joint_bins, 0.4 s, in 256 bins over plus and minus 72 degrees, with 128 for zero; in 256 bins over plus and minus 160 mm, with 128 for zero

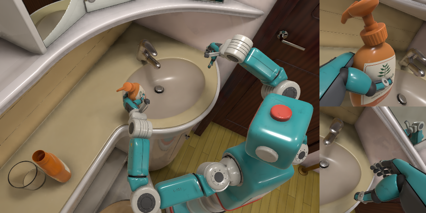R joints 145 -6 -96 43 -84 92 -116, 418 38 1093, 8 11 -99, 97 -25 5, 49, tips 10 1 83, 14 60 83, 3 61 83, -8 61 80, -18 62 71. L joints 115 97 -88 115 70 -39 103, 401 303 990, 69 -61 -39, -66 -75 3, 36, tips 19 -8 82, 14 -55 83, 2 -53 83, -8 -52 81, -18 -51 73. Torso joints 226. Camera 6 412 1630, 44 -24 -87, -31 -94 10

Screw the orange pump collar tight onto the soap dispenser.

128 135 128 151 113 135 130 198 128 128 128 128 128 128 128 128 128 128 128 128 128 128 128 125 113 126 128 154 140 94 84 128 128 128 128 128 128 128 128 128 128 128 128 128 128 128 128
